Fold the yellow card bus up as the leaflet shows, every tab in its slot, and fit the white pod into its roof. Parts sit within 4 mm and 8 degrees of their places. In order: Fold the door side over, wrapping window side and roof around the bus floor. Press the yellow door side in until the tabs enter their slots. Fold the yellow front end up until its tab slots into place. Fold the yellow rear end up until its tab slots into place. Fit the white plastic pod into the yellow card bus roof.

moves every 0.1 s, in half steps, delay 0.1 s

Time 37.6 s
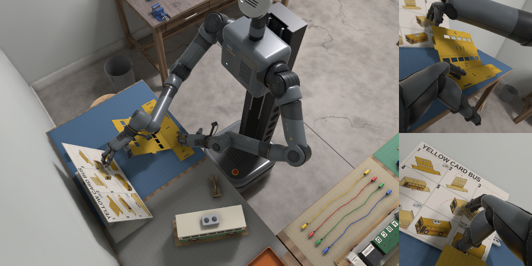C560 R400828405480592465423463448096t517487622i529606623m506607624r487540566e468803514 L480850453476562575596504528096t517513622i529394623m506393625r482393621e596796393

R531454522517500475500
R541456530517498477500
R548464535515498482500
R556472540514500484500
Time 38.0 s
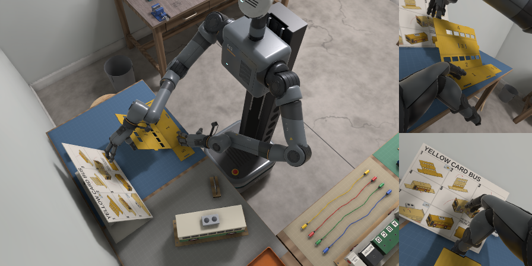C560 R409819411496597476419483444096t517488622i529606623m506607624r487540566e466801516 L480850453476562575596504528096t517513622i529394623m506393625r482393621e596796393

R561478546512500484500
R568480551510500486500 Lr500501501
R572482552509500491500t500499500
R575486554505500493500e515526534
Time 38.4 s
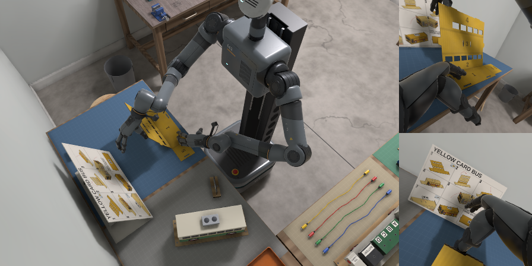C560 R424814421506598483418495444096t517488622i529606623m506607624r487540566e468806521 L480850453476562575596504528096t517513622i529394623m506393625r482393621e596796393

R577490555505500493500e518528538
R577500555
R577508553
R575516554502502498500t500498499
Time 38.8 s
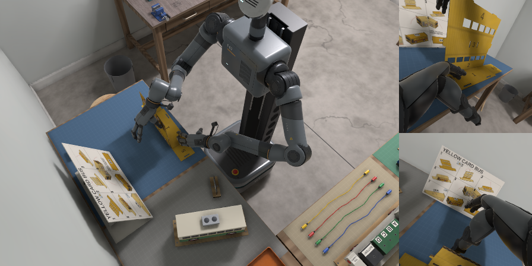C560 R441812432509598485418499443096t517488622i529606623m506607624r487540566e473813530 L480850453476562575596504528096t517513622i529394623m506393625r482393621e596796393

R574524552
R572532550
R568540547500500500500t500498499
R561550544t500497499e538522567
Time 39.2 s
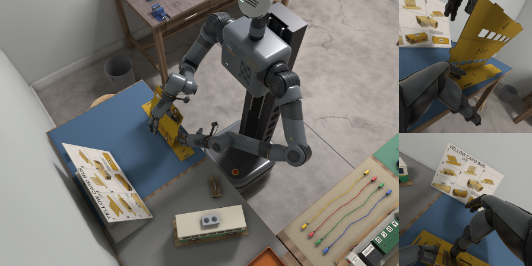C560 R459818444508598485417498444096t517488622i529606623m506607624r487540566e483820541 L480850453476562575596504528096t517513622i529394623m506393625r482393621e596796393

R556556538498500502500
R545562530495500507500
R536566523494500511500 Lr500502500
R527568518490500518500t499497499
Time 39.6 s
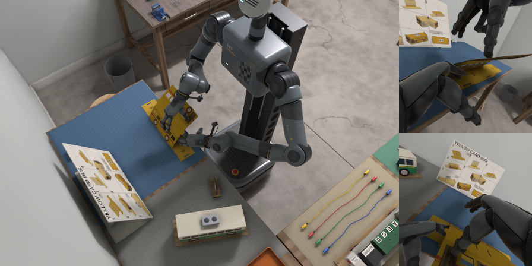C560 R468828451504598482417493445096t517489622i529606623m506607624r487540566e491823556 L481850453475561575596505528096t517513622i529396624m506393625r482391621e596797394

R518564512487500524500 Li500496499
R507556505488502530500 Li501495498r500504502
R499548496491504534500t499495498
R486534488493504533500e504498512 Li501495498r500504502
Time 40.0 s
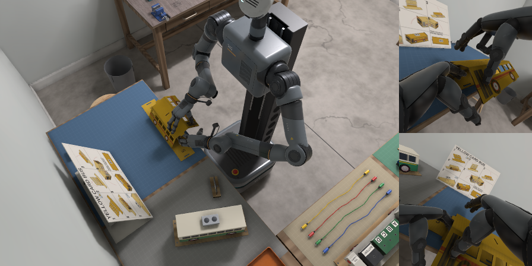C560 R471838453487596475420475446096t517484621i529606623m506607624r487540566e497823565 L481850453474560576596505528096t517513622i529396624m506393625r482392620e596797394

R477526479494504531500t500502500 Li501495498
R468520476498504525500t500505502 Li501494498r500504501
R466516475502504516500t500507503
R469510478503504510500t500509503
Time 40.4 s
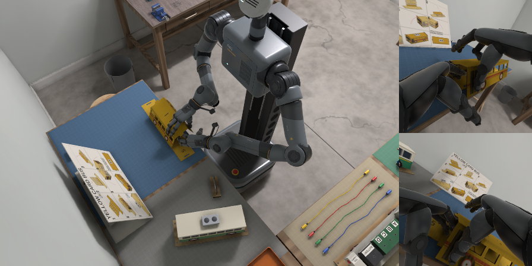C560 R467842450468591474425459449096t517481619i529606623m506607624r487540566e496823562 L480850453475561575596505528096t517513622i529392623m506393625r482393621e596797393

R475506483503502506500t500509503 Li500501500
R484504490t500509503 Li500503501r500504501
Rt500509502
Rt500506501
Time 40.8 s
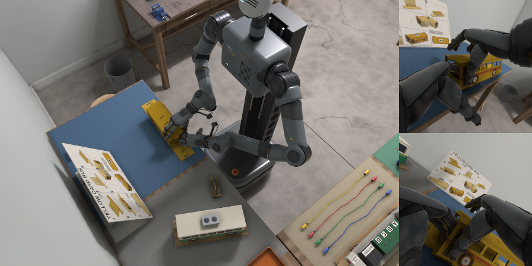C560 R463843447465591476425458449096t517486621i529606623m506607624r487540566e495823560 L480850453476562575596504528096t517513622i529393623m506393625r482393621e596796393

Rt500503500 Li500501501
R495502497500500500500t499500500
Rt499497499 Li500502501r500504502
Rt499497499
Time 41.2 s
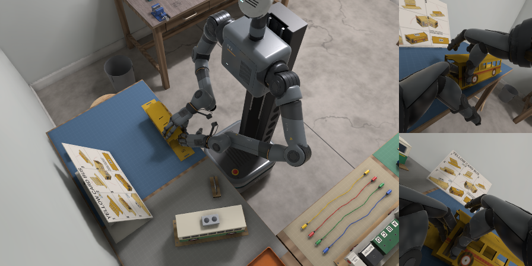C560 R463843447466591476425458449096t517485619i529606623m506607624r487540566e495823560 L480850453476562575596504528096t517513622i529393623m506393625r482393621e595796393

hold
Rt499501501
hold
hold
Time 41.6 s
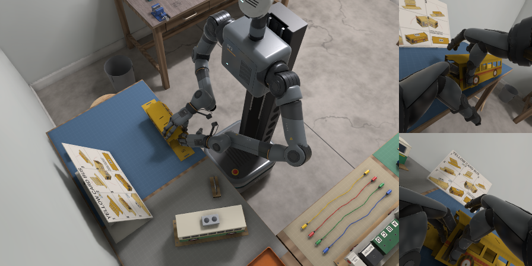C560 R463843447466591476425458449096t516480618i529606623m506607624r487540566e495823560 L480850453476562575596504528096t517513622i529394624m506393625r482393621e596796393

hold
Lr500503501
R493506497502500500500
R486512490505500495500
R484516484506502489500
R486518488508502487500 Lr500504500
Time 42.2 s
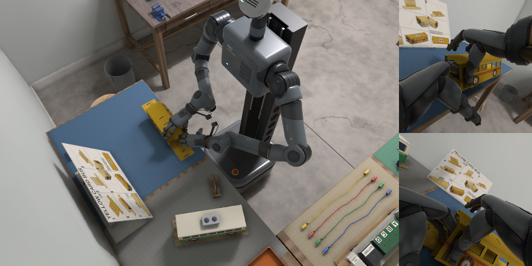C560 R462845446469593480423463448096t515478617i529606623m506607624r487540566e494824557 L480850453476562575596504528096t517513622i529394623m506393625r482393621e596796393

R491520493508500489500
R495518495507500491500
R497516496505500493500
hold
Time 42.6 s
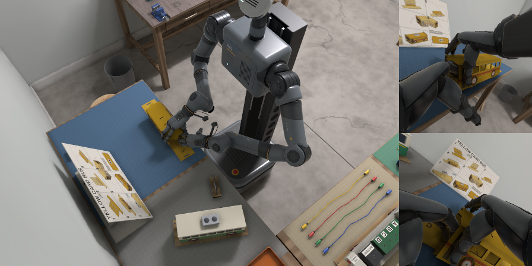C560 R462847445477596485420473446096t514478616i529606623m506607624r487540566e494824554 L480850453476561575596504528096t517513622i529394623m506393625r482393620e595796393

Rt502505502 Lr500503502
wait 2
R498508498t502509506i499491502m500495500
R502508500t502511506m500490500
R503508504t502510506i500496501m500488500
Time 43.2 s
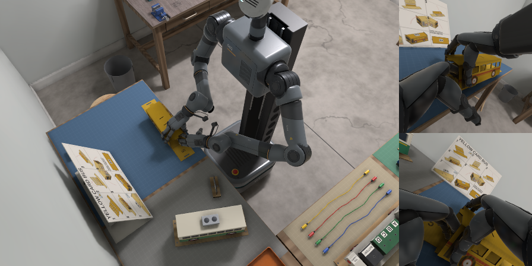C560 R462847446477596485420473446096t515481619i529603624m506602624r487540566e494824554 L480850453476561575596504528096t517513622i529394623m506393625r482393621e596796393

R505506503t502511504i500497501m500501500
R502504502t501514505i500494502m500502501r500500498
R500504500m500501501r500500497
Rt500510504m500498500 Lr500504501
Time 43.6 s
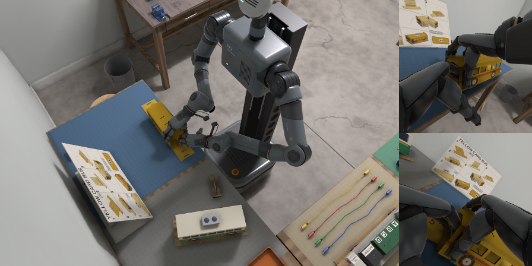C560 R463848446477596485420472446096t516486621i529605624m506603625r487540565e495824555 L480850453476562575596504528096t517513622i529394624m506393625r482393621e596796393

Rm500497500r500500497
hold
Rr500500497 Li500499500
hold
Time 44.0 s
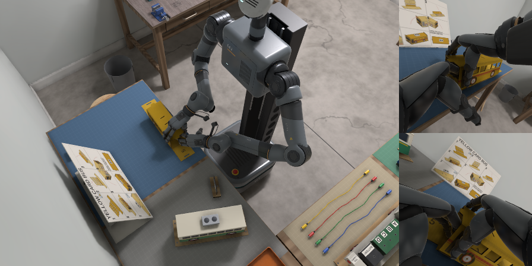C560 R463848446477596484420472446096t515487622i529604624m506601625r487540562e495824555 L480850453476562575596504528096t517513622i529394624m506393625r482393621e596796393

Rt500508502i499490502r500500497
Rt500509503i499489503m500497501
R500502500m500496501r500501498
R500500500m500499500r500501498
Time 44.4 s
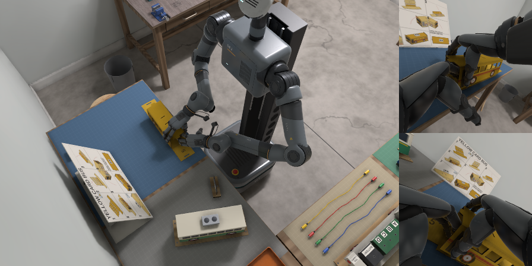C560 R463847446477596484420472447096t515488622i529602625m506599625r487541559e495824555 L480850453476562575596504528096t517513622i529395624m506393625r482393621e596796393

Rt500509503
hold
Rr500501499
hold
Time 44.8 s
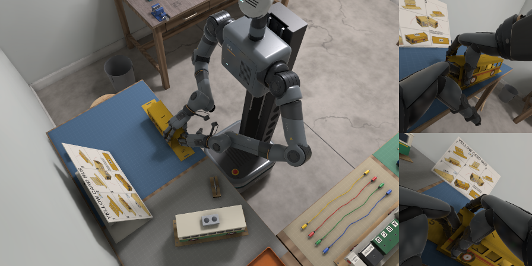C560 R463847446477596484420472446095t515489622i529601625m506600625r487542557e495824555 L480850453476562575596504528096t517513622i529395624m506393625r482393621e596796393

hold
hold
hold
R498504498497498496500
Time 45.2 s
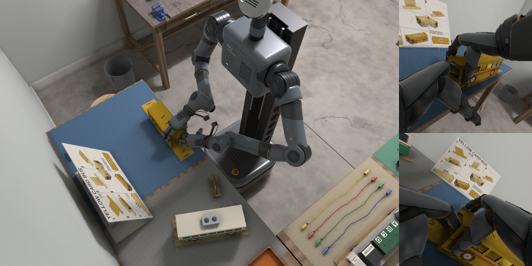C560 R463847446477596484420472446093t515490623i529601625m506600625r487542557e495824555 L480850453476562575596504528096t517513622i529395624m506393625r482393621e596796393

R496504501493498495500e494494513
R496506501491496493500t501509502i500489501m500497500r500501500 L501514496507500491500
R496508501486494490500 L503514493511500492500
R496510501484494488500 L503514492516500496500
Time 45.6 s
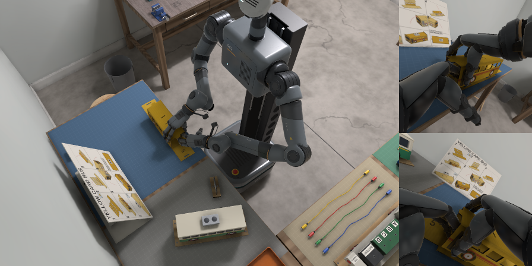C560 R463847446482596477420472446089t515491623i528597625m506597625r486543557e494823559 L480850452476560577596504527096t517513622i529395624m506393625r482393621e595795392

R496508503484494488500 L505514491518502497500
R496508503484494488500 L504514489520502497500
R494510503484494488500t501510502i500491501m500497500 L504514489521502495500
R495514505484494488500 L504514489521504495500
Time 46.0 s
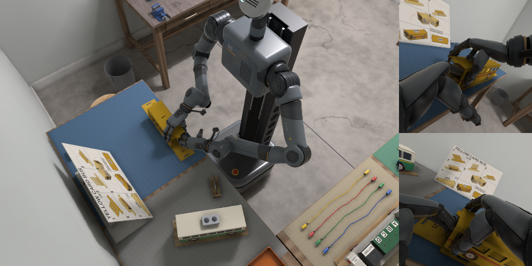C560 R463848446491593464421471446087t515493623i528596625m506596625r486543556e495822565 L481849451476547585597504525096t517513622i529395624m506393625r482393621e593793390

R493514505484494486500 L502514490520504497500
R493514505486496488500t500510502i500493501 L503514492518502495500
R493516505490496489500i500492501 L501512494513500494500
R493518505493498491500
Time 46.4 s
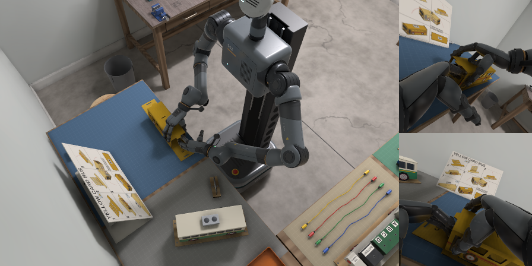C560 R463847446496590457421471446086t515493623i528596625m506595625r486543556e496821568 L482849450477537590597504523096t517513622i529395624m506393625r482392621e589791388

L500512498
Lr500505502
Rt502512503i500494501
Rt502515503i499493501m500497500r500500501
R492518503499498490500t502524503i499488501m500493500
R492518503500500488500t502528502i499485501m500491499
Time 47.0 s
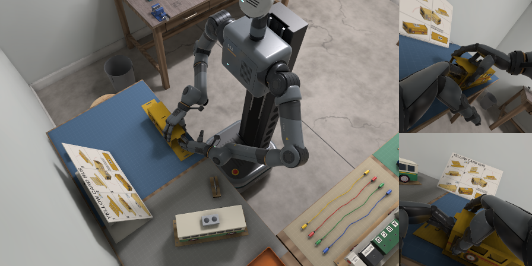C560 R463847446496590457421471446086t515494624i528597625m506595625r486543556e496821569 L482849450477537590597504523096t517513622i529395624m506393625r482392621e589791388

R492518503502500488500m500490499
R492518501504500485500i499484501
R492518503502500484500
R492518503502498486500
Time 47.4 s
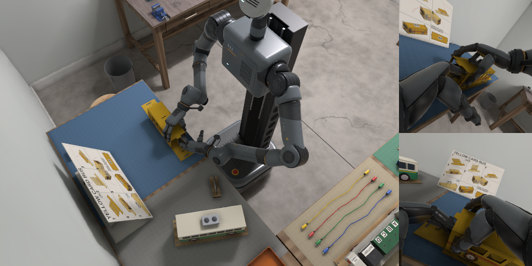C560 R463847446499591459420475445083t515496624i528596625m506595625r486543556e494821568 L482849450477537590597504523096t517513622i529395624m506393625r482392621e589791388

R492520503499498490500 Lr501506501
R492520503495500495500
R492522501494500499500t502527502i499486501m500491500
R492522501492500501500
